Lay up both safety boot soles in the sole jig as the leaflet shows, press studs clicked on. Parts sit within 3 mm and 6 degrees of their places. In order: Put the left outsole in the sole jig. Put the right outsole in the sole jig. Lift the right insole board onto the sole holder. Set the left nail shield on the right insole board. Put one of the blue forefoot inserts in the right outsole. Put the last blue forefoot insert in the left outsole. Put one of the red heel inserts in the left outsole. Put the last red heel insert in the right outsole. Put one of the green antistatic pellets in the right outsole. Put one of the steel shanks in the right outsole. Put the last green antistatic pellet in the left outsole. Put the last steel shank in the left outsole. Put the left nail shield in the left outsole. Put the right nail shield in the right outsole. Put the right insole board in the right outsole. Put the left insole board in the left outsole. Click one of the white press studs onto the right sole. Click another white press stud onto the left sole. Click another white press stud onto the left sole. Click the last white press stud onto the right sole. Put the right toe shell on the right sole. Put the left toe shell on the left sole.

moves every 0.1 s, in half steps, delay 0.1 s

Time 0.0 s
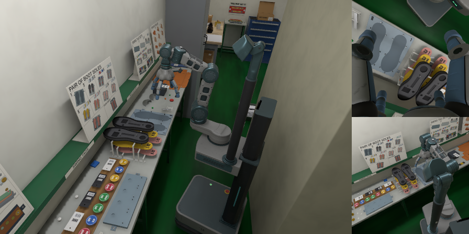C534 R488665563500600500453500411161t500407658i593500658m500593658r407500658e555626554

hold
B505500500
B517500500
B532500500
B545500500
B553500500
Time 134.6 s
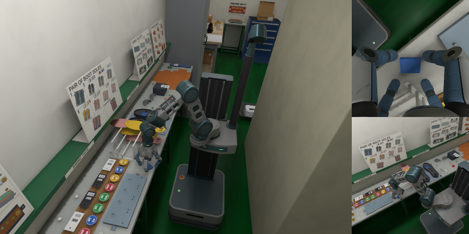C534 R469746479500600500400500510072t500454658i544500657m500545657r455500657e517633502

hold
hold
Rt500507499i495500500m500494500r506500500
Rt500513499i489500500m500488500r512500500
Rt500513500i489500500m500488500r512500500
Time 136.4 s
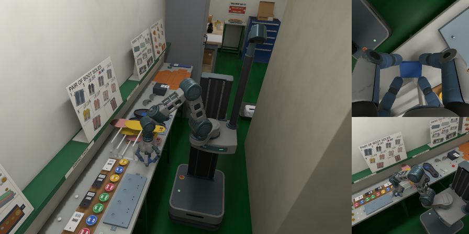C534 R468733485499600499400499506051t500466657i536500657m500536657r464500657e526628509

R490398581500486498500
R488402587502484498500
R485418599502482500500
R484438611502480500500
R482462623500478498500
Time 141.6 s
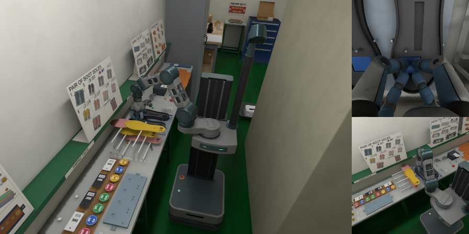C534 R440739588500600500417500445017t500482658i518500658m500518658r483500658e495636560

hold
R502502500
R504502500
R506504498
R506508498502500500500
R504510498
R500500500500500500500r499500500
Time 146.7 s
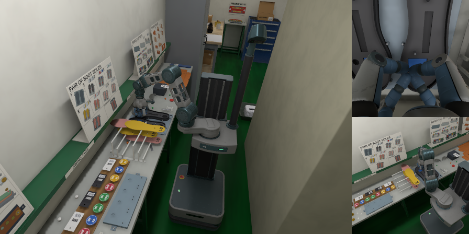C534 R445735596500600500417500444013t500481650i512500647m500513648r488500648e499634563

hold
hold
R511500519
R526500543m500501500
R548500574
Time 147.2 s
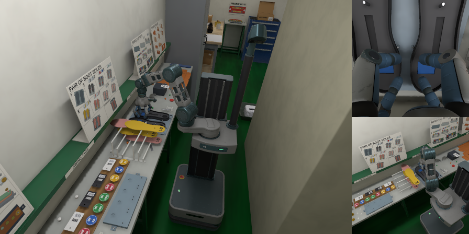C534 R448734601500600500417500444054t500464657i536500657m500536658r464500658e500634565

R561500597
R570498611
R570498613
R570500611
R570500611
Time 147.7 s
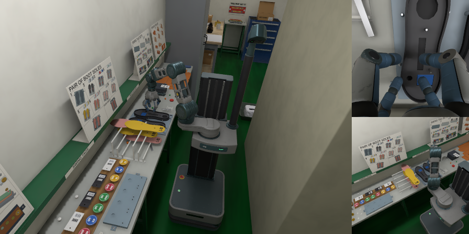C534 R465734628500600499417500444054t500464657i536500658m500536658r464500658e506634580

R572500612
R570500613502502500500
R570502613
R570504611
R570510611
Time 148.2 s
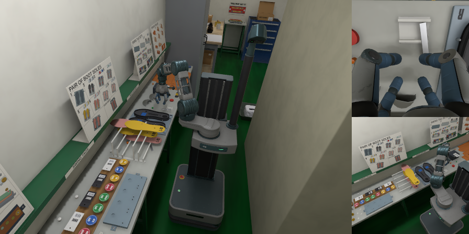C534 R484735657500600500417500444054t500464657i536500658m500536658r464500658e512638599

R570514609
R565516603
R557516591
R541514566
R526510541
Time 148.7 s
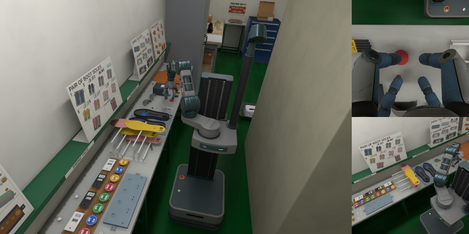C534 R500739681500600499417500444054t500464657i536500658m500536658r464500658e519646618

R511504517
hold
R500498500
hold
hold
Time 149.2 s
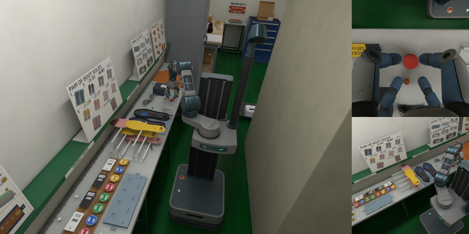C534 R501739683500600500417500444054t500464657i536500658m500536658r464500658e520647619

R500518498
R500536498
R500542498
R500534498
R500520498
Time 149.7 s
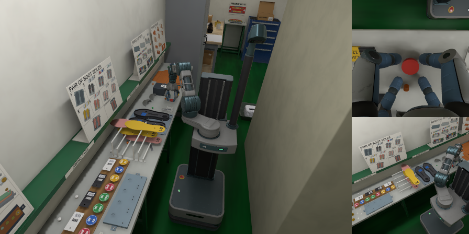C534 R501746683500600500417500444054t500464657i536500658m500536658r464500658e519649621

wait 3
R500502500
R500506500
R500508500
R500500500i501500500
hold
hold
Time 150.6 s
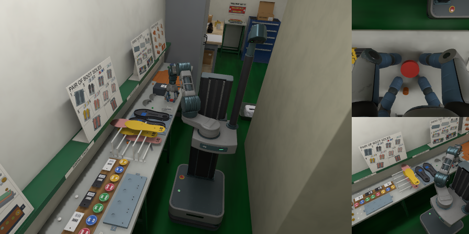C534 R501747683500600500417500444054t500464657i536500657m500536657r464500658e519649621

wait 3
Rt500509500i491500500m500491500r510500500
Rt500512500i488500500m500488500r512500500
Rt500511500i488500500m500489500r511500500
Rt500503499i495500498m500495498r506500498
Rt500503498i495500497m500494497r506500497
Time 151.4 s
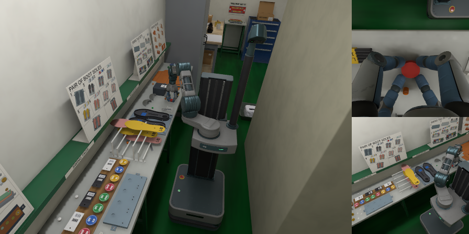C534 R501747683500600500417500444035t500474658i527500658m500527658r473500658e519649621

hold
Ri495500498r505500498
hold
hold
R500482498
R500466492
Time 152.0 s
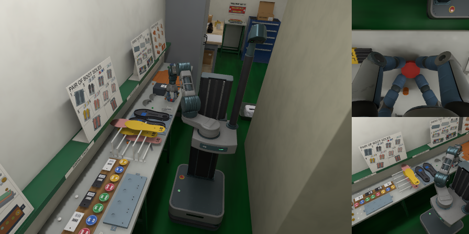C534 R501747683500600500417500444034t500474657i527500657m500527657r474500657e519649621

R495460472
R491464448
R484464417
R480462391
R478468375
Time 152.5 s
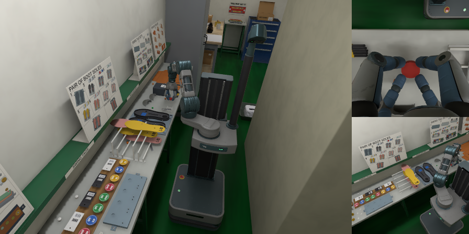C534 R499738670500600501417500444034t500474657i527500657m500527657r474500657e518639605

R477476369
R477484369
R477492367
R477498367
R475500367
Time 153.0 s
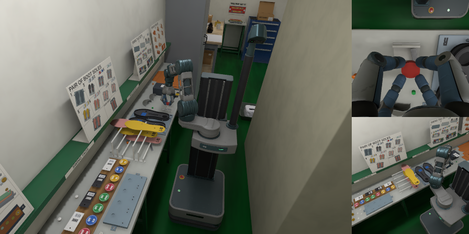C534 R493733636500600501417500445034t500474657i527500657m500527657r474500657e518629577

R475498367
R477498367
R477500367
R477500369
R475500373
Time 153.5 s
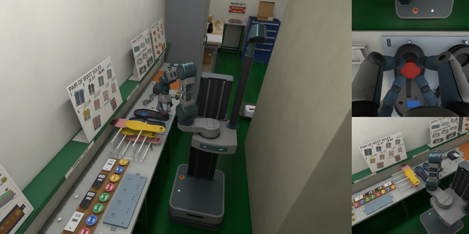C534 R486733602500600501417500445034t500474657i527500657m500527657r474500657e522626551

R478500383
R483504409498500500500
R489510436e502500464
R494520468e487502483
R497524488498500500500e482502499
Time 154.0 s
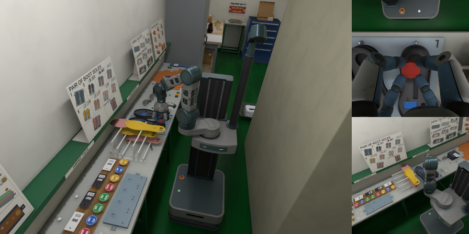C534 R482734578500600500417500445034t500474657i527500657m500527657r474500657e524626539

R500518500
hold
hold
hold
hold
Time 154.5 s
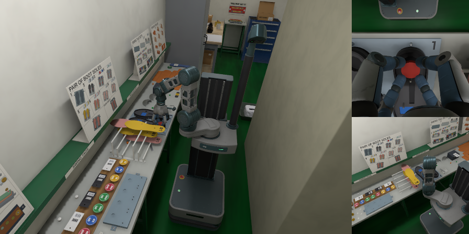C534 R482737577500600500417500445034t500474657i527500657m500527657r474500657e522626539

R500506500
R500510500
R502514500
R502512500
Re494504494
R500502500
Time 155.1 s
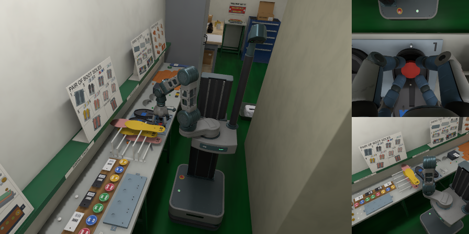C534 R482740577500600500417500445034t500474657i527500657m500527657r474500657e521627540

R500500498502500500500
hold
hold
Rt500501499i498500499m500497499r502500499
Rt500501500i499500500m500501500r499500500
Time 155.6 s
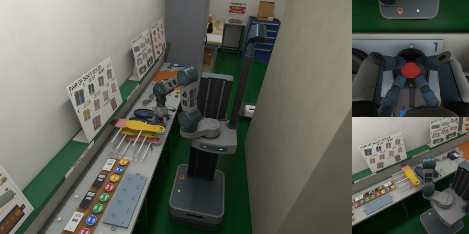C534 R482740577500600500417500445034t500474657i527500657m500527657r474500657e521627540

Rt500498500i502500500m500502500r498500500
hold
hold
hold
hold
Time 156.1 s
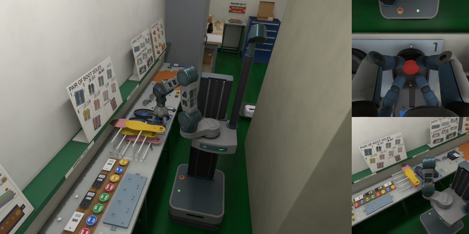C534 R482740577500600500417500445038t500472657i529500657m500529657r472500657e521627540

R500478500
R500456500
R500450500t500499500r499500500
R502460500m500501500
R500476500t500499500r499500500
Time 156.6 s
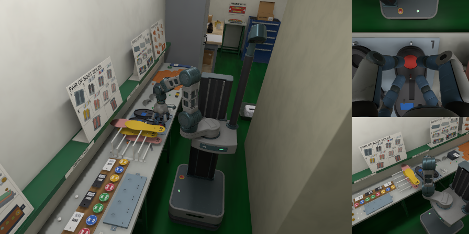C534 R482732577500600501417500445039t500471657i529500657m500529657r471500657e525626535

Rt500499501i501500501
hold
Rr499500500
hold
B498500500
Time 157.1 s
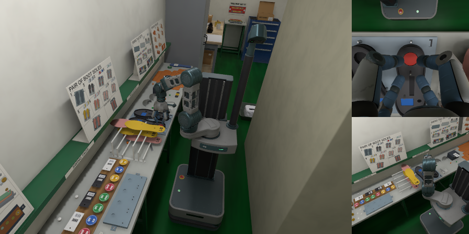C534 R482730577500600500417500445041t500470658i530500658m500530657r470500657e526626535

B490500500
B480500500
B469500499
B460500499
B451500499
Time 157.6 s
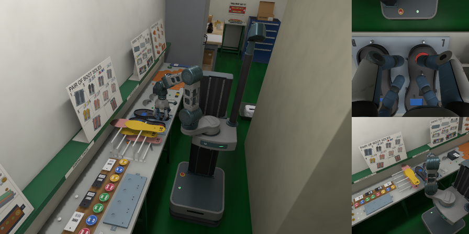C534 R484730590500600501417500445041t500470658i530500658m500530657r470500657e528626547

B444500499
B439500499
B435500499
B433500499
B432500499
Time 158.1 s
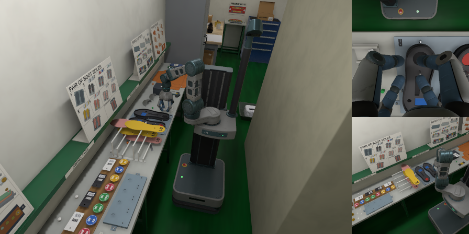C534 R491730623500600500416500445041t500470658i530500658m500530657r470500657e535626580

B434500499
B438500499
B443500499
B449500500
B457500500
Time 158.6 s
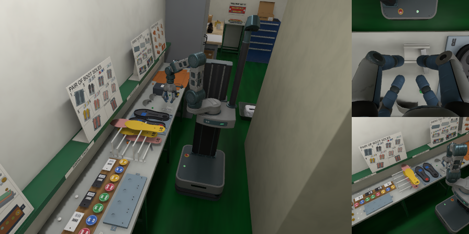C534 R498730655500600500416500445041t500470658i530500658m500530657r470500657e541626612

B467500500
B477500500
B488500500
hold
hold
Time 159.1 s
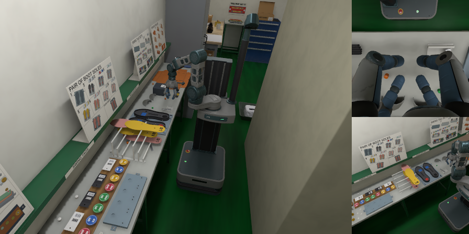C534 R500730666500600500416500445041t500470658i530500658m500530657r470500657e543626623

hold
hold
hold
hold
R497490518500496502500t500488500i512500500m500512501r488500501
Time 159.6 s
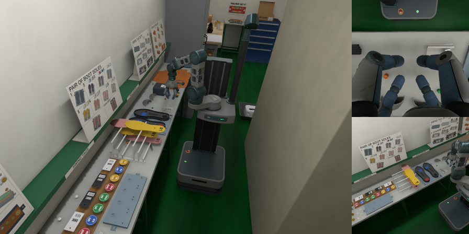C534 R500730666500600500416500445041t500470658i530500658m500530657r470500657e543626623

R492480540500492502500t500482500i517500500m500518501r483500501
R484466573498486504500r485500500
R477458597498480506500
R474460615498476508500m500503499
R474468619499476510500
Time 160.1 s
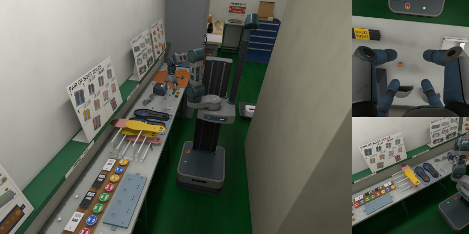C534 R495722685496600499425496434076t500452658i547500658m500547658r453500658e538627634

R472480624499476510500i501500500
R472490626501476510500
R472498626501474510500
R472500624501474510500
R472500624499476510500
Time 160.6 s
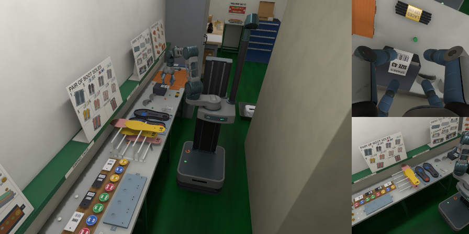C534 R488719717489599496442490419076t500452658i547500658m500547657r453500658e531631662

R472502624499476510500
R470506622501476510500
R464514616501478510500
R451532601501482510500
R442552581500486508500
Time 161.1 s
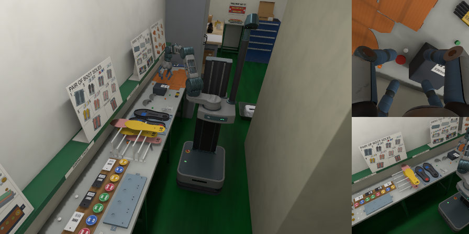C534 R480722747483598492461486409076t500452658i547500658m500547657r453500658e527645694

R435566553500490506500
R436570531
R449556515
R464536506
R482516501
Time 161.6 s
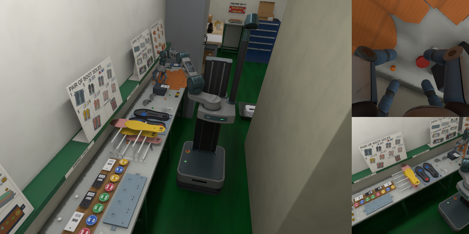C534 R466736756482598491466485407076t500452658i547500658m500547657r453500658e520660707

hold
hold
hold
hold
R490508495
R479518485
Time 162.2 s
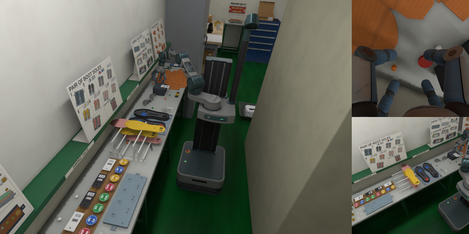C534 R465737756481598492465485407076t500452658i547500658m500547657r453500658e520660707

R476518465
R481512449
R487510445
R490518452
R492526470
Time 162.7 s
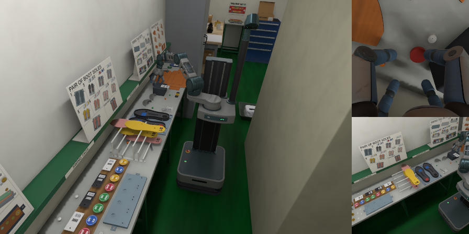C534 R461741746481598492465485407076t500452658i547500658m500547657r453500658e515657698

R497528484
R500520494
hold
hold
Rt500512500i488500500m500489500r512500500
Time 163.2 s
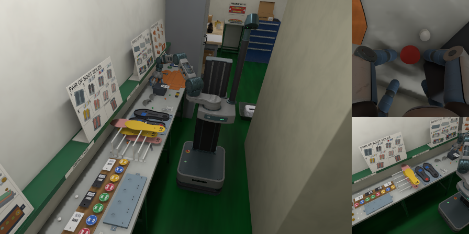C534 R460746743481598492465486407076t500453658i547500658m500547657r453500658e514657696

hold
Rt500512500i488500500m500488500r512500500
Rt500502500i499500500m500495500r506500500
Rt500502500i498500500m500499500r501500500
Rt500504498i493500498m500497499r504500498
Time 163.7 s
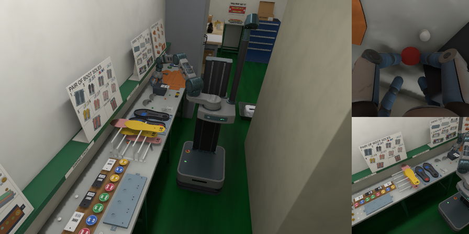C534 R460746743481598492465486407053t500463658i538500658m500535657r466500658e514657696

Rt500506498i492500497m500496498r505500498
Ri491500497m500495498r505500498
Ri492500498
Rm500498500
hold
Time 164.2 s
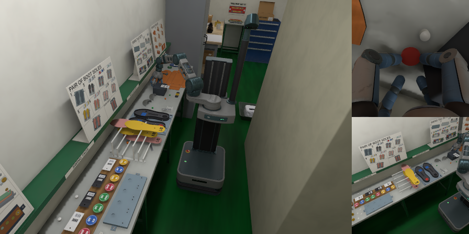C534 R460746743481598492465486407047t500464657i537500657m500530656r471500655e514657696

hold
R500484504
R503468510
R507464526
R510474542
R515484553
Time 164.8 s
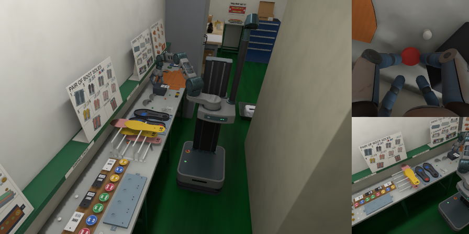C534 R461740747481598492465486407047t500465657i537500658m500530656r471500655e516657700

R519484557
R526472541
R533458516
R540436494
R549424481
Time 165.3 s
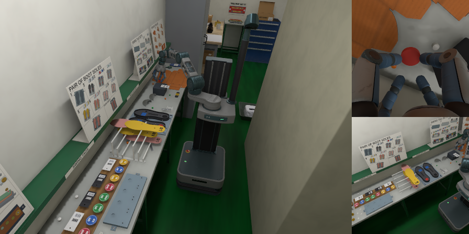C534 R468731755481598492465486407047t500465657i537500658m500530656r471500655e522656705

R546428462
R537442436
R519464411
R507482400
R501496394
